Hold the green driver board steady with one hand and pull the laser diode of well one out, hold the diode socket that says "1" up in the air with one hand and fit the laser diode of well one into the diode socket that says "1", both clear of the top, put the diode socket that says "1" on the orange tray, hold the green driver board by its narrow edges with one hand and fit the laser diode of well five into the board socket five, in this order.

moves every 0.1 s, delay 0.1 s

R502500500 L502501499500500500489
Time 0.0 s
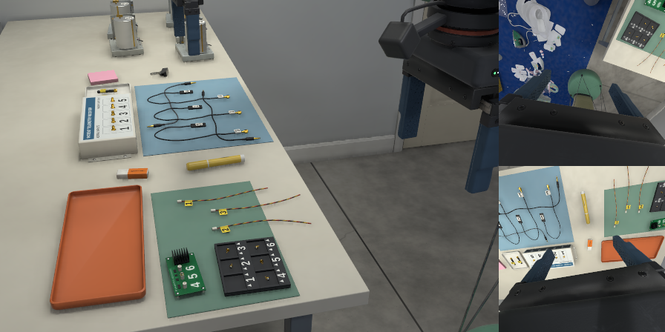C530 R471580499500600500531500405110e541541601 L550572375500600500469500595110e638537282

R502502496499502499500 L499503500
R502504490498504498500 L494506502500499500478
R502509481495508496500 L485512505
R502514472493513494500 L477518508500498500489
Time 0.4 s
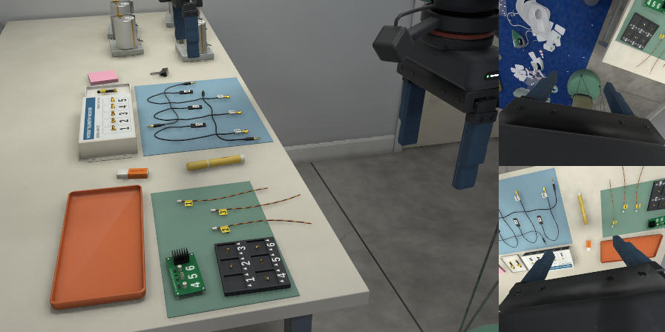C530 R472581497502600498527497404110e541541600 L548574376500600500468500595088e636537283

R502520464490518492500 L469524511500497500500
R503523458488522491500e489515490 L464528514500497501489
R503524454487524490500e489516490 L461530515500496501500
R503523452487524489494e489519490 L461529515500496501489
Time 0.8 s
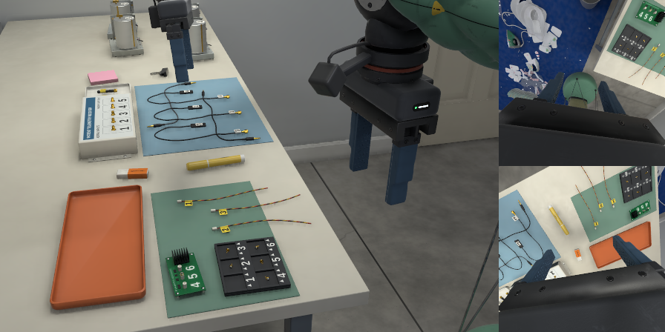C530 R472590481512598481498481402110e536545595 L534584382500600499464501593066e624539287

R503524451486524489500e489522491 L460530516500496501500e451507528
R503524452486523489487e490523492 L460530515500497501489e452507530
R503523453487523487500e490524490 L461530515500497500500e452509531
R502525453488522485490e489526488 L461530515501496501489e454511532
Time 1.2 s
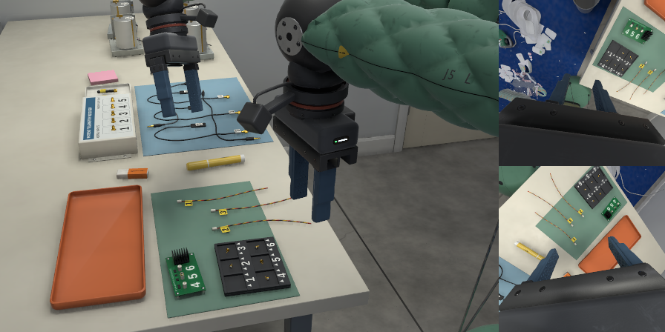C530 R473600461517589458461467414094e531551590 L516597388501600499459501591044e609542295

R502526453489520483500e488528486 L460530515501496501500
R503528452489519481490e487531483 L459531515500496501489
R503528452489518480500e487532481 L459531516500496501500
R502528453489518479492 L460530516500497501491
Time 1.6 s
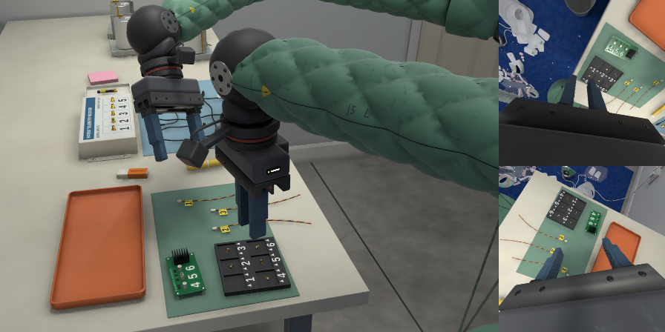C530 R473611442524576440431470434074e526559582 L499610395501600500454501589022e594547305

R503528453489518478500 L460530516500497501500
R502528454490517479500 L460530515500496501500
R502526458491515481500 L464529513500496501500e463519540
R501527464492513484500 L470529511500497501500e467518538
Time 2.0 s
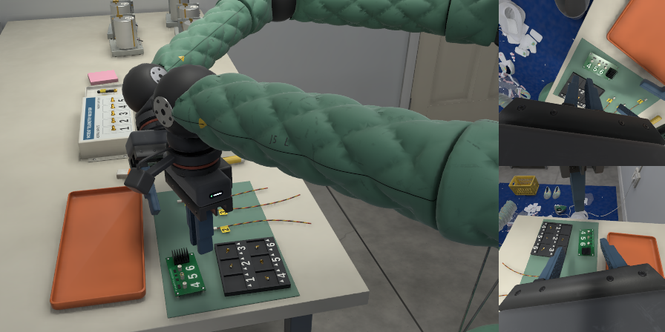C530 R473623422528558424410488458066e520572573 L481622402501600500449501586013e581554317

R501524474494510488500 L478525508e474516532
R501521483496507493500 L487522505500499501500e480515526
R501514491497504497500 L494514502
R502510496 L499509500
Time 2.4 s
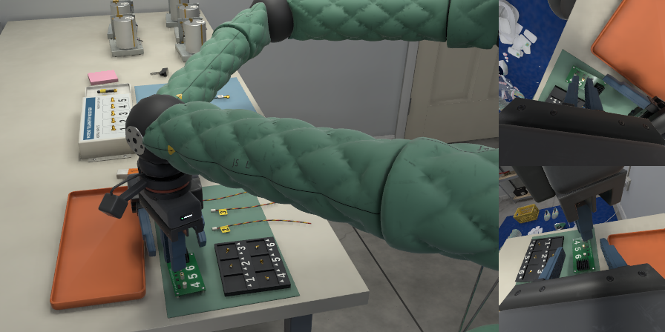C530 R473633413526548416405500470066e518582567 L472633405501600500447501585013e574560326

R501506499 L500505499
L501503499
hold
hold
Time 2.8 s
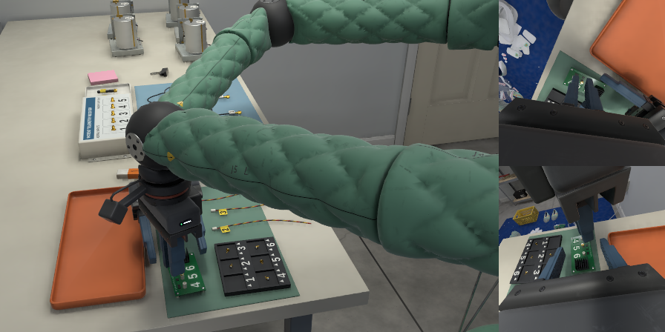C530 R473635412526547415404500471066e518585567 L472635406500600500447500585013e573561326

hold
hold
R502500499
R503499498 L502500498
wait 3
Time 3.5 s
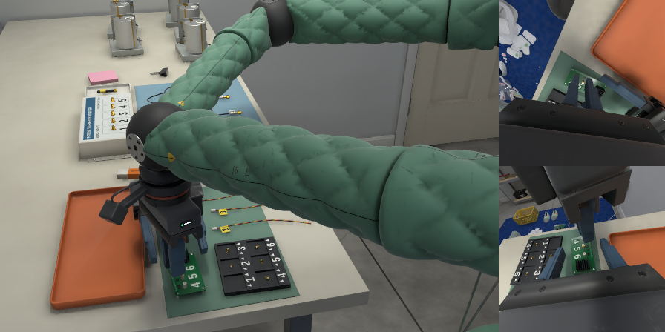C530 R474634412526547415404500471066e518585567 L472635405500600500447500585013e573561326

R503507503501500499496 L503504503500500500497
R505513505501500499490 L504507505501500500500
R504514504 L504508504
R502511501 L502507501
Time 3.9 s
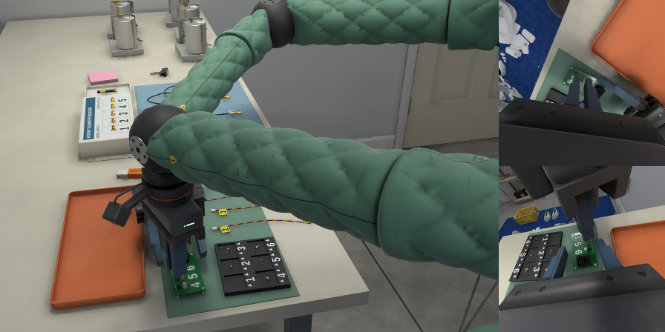C530 R475638414526547416404501471056e519586567 L473636407500600500447500585010e573562326

R502507499 L501506499
R502504499e501507500 L501505499
R501501499
R501500499
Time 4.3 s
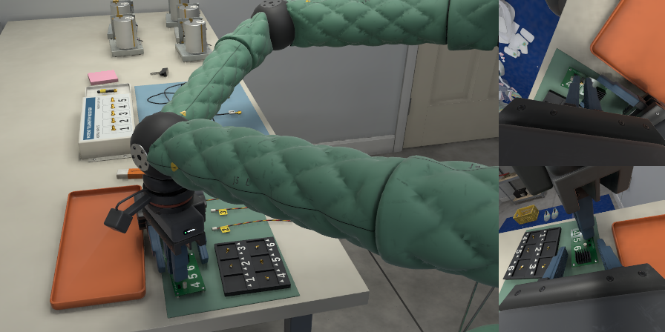C530 R475640414526547416404501471056e519587567 L473639407500600501447500585010e573563326

hold
R501500499500500501480
L501501499
hold
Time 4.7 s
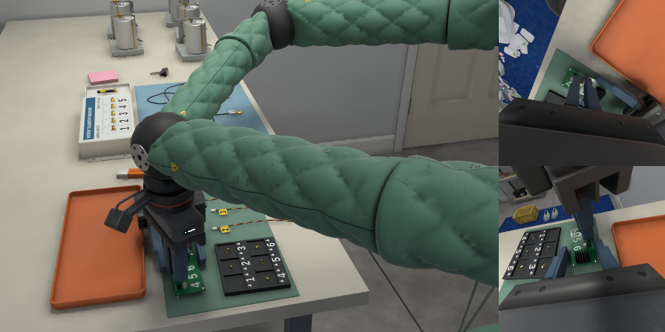C530 R475640414526547416404500471045e519587567 L473639407500600501447500585010e573563326

hold
L502500499500500500497
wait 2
L501501500
R501501500
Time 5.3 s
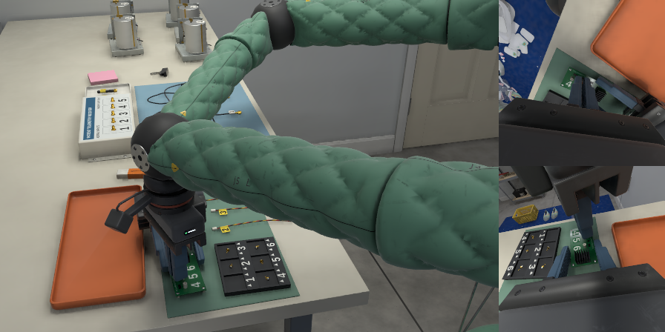C530 R475640414526547416404500470045e519587567 L473639407501600501447500585004e573564326

R501502500
R501503500
L501501499
hold
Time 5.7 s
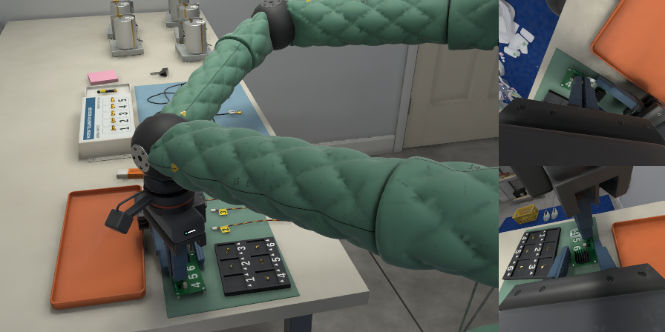C530 R475640414526547416404500471045e519587567 L473639407501600501447500585004e573564326

L501501499500500500495
hold
hold
hold
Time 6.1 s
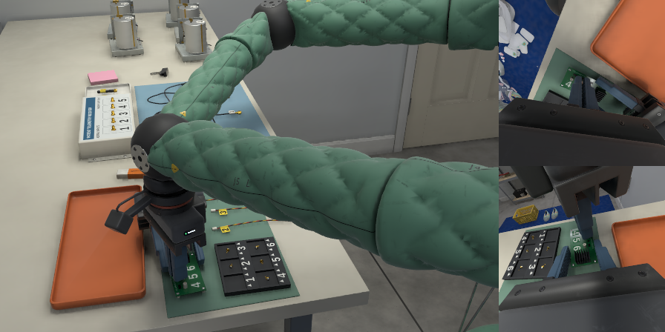C530 R475640414526547416404500471045e519587567 L473639407501600501447500585003e573564326

hold
hold
hold
L501500499
L501499499
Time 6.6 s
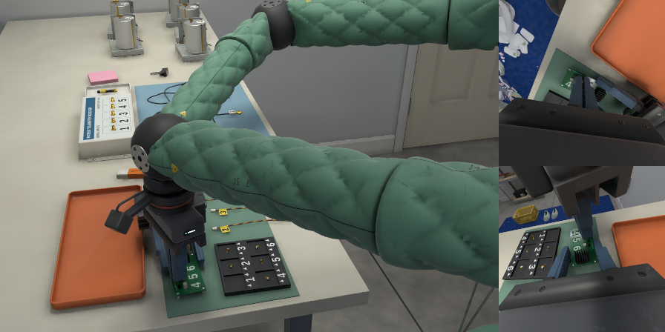C530 R475640414526547416404500471045e519587567 L473639407501600501447500585003e573564326

L502497499
L502494499
L502492499
L502491499
L502492499
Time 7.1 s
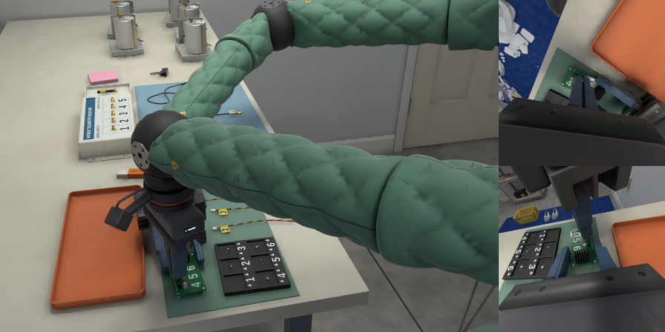C530 R475640414526547416404500470045e519588567 L473637407500600500447500585003e573563326

L501494499
L501497500
hold
hold
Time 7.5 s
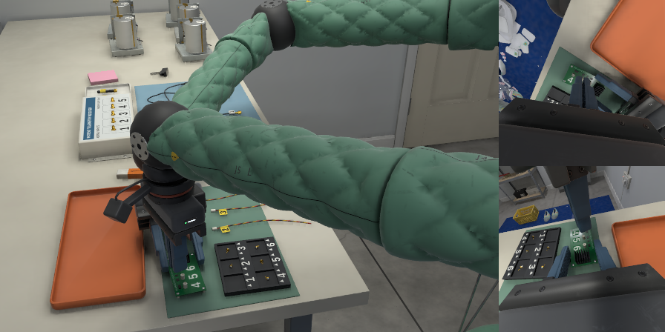C530 R475640414526547415404500470045e519588567 L473635407501600501447500585003e573562326

hold
R501503500501501500515 L502495496
R501502500501501500517 L503489493500501501500
L505482489500503502500e498491504
R501500500 L506477488501506502500
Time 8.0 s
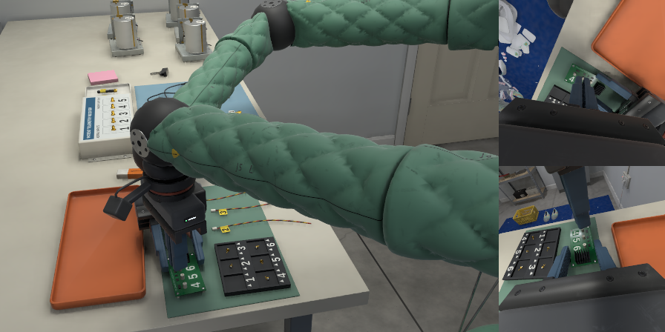C530 R475640414526547415404501471045e519587567 L474632406500600500447500585003e574561325

R501494501 L505473489502511504500
R501489503500500500495 L505476492503516506500
R500485506502501499500 L504479496504520509500
R499483509504502497489 L503481500504523510500e504502495
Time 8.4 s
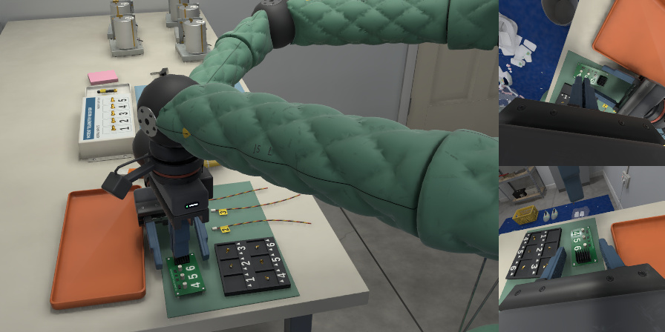C530 R474639415526547415404501471062e519586568 L475622402495600503461495592003e579557319

R498483512508505494500 L502483502504525511500e503503496
R498487515512507490494 L502483502505526511500e503505496
R498492516515509487500 L503484502505525511500
R499496517518511485494 L503483502505525511500
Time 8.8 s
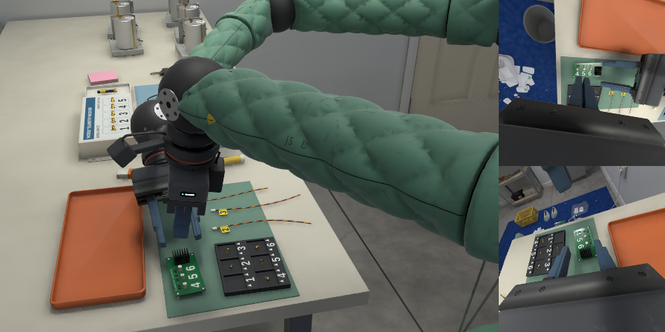C530 R473632420525553419403512478045e520576571 L476615402482597514497486599003e586557312

R499497518520512484500e499467495 L503482503505525510500
R499498518520512484494e499467492 L504483503505525510500
R499498518520512484500 L504483502504525511500
R501498518521512483495 L505483502504525511500
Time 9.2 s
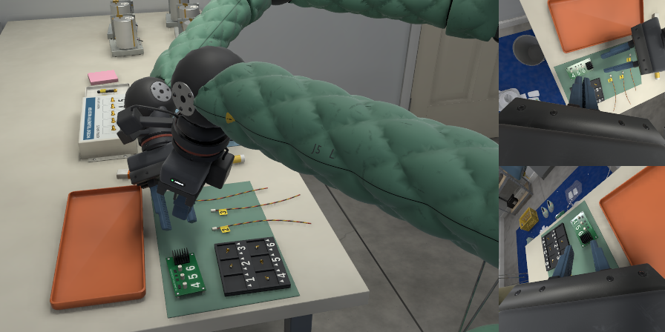C530 R472631427526568431407537501033e520559569 L477607404475593528535482592003e591560306

R501496518521513484500 L504482503505525511500
R500497519520513485497 L504482503505525511500e496512503
R500499519520513486500 L505483503505525511500
R500500519521514488496e499480485 L506482502504525511500
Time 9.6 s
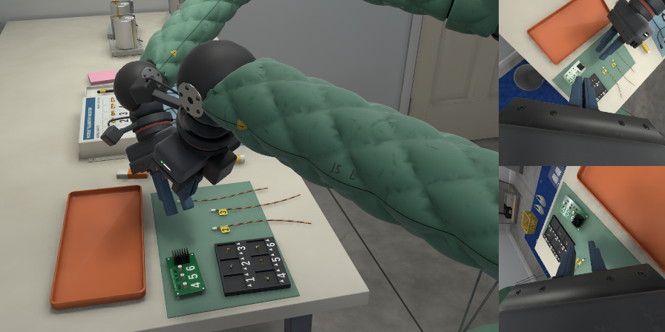C530 R472629436532579447421553531025e520547565 L478600405474586543569485571003e594566302

R499500518521516490500e499481486 L505485502504522509500
R499502518522517492497e498493490 L505487501504519508500
R499505520523517493500e497505494 L504491501503514506500
R499503519522516494497e496506493 L503494500502509504500
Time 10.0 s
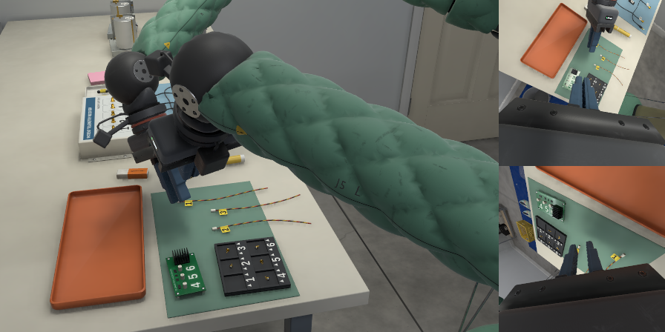C530 R471630444535587465441550564018e520538559 L480593406479580556589493544003e596571301

R500502519522517494500e495508492 L502497500501505502500
R500502518522517494497e495510492
R500502519522517493500e494514492
R500502518521516493500e494512490
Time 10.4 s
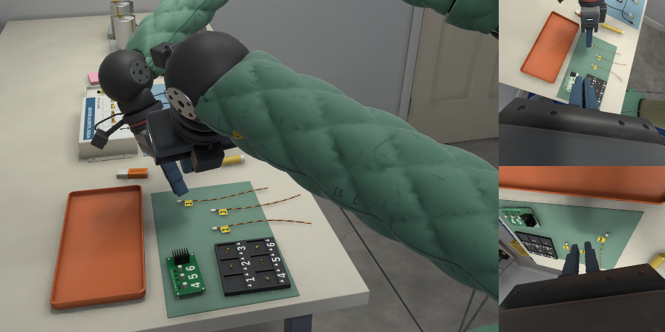C530 R470631452537591485464529589012e520537557 L481591406481578559593495536003e595572301

R501505516519514495500e494509488
R501508513516511496500e494513490
R501510509511508497500e494519495
R501512505506505498500e494522498
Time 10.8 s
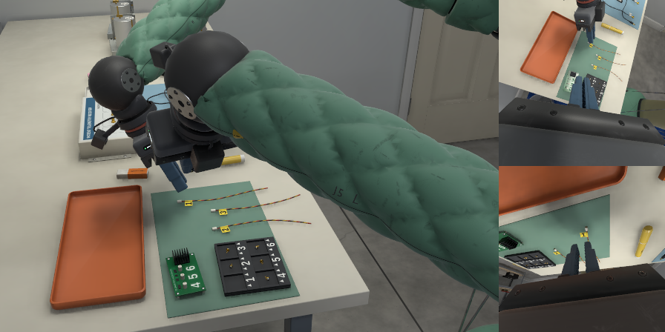C530 R470633460544590501485506599012e518539553 L481591406481578559593495536003e595572301

R501509502503502499500e496517499 L501500500
R502508500
hold
R501501499
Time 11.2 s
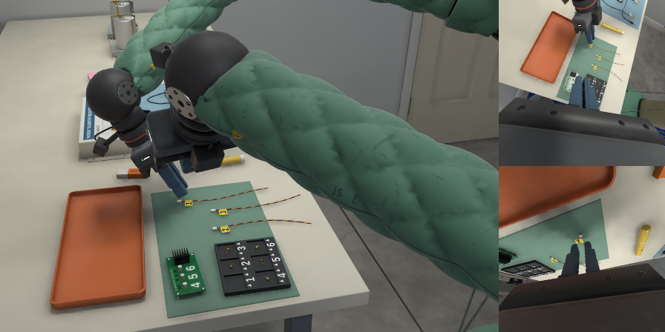C530 R470637461546589505490500600012e517543552 L480591407481578559593495536003e595572301

hold
hold
R502502500
R502504500
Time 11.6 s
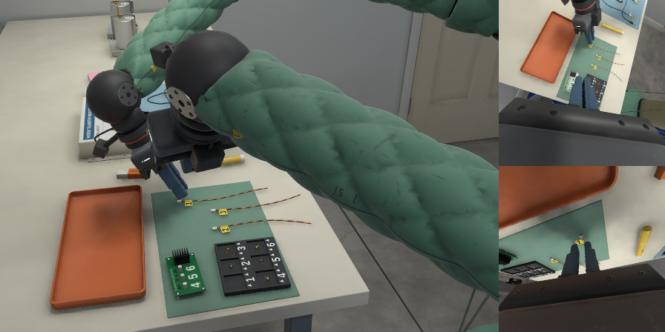C530 R470637461546589505490500600012e517543552 L480591406481578559593495536003e595572301

R502506501
R502507501
R501506501
R501505500
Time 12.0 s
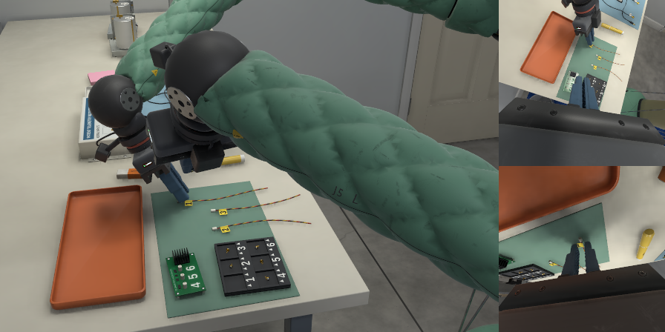C530 R470640462546589505490500599012e517544552 L480591406481578559593495536003e595572301

R501504499
R502504499
hold
R501502500
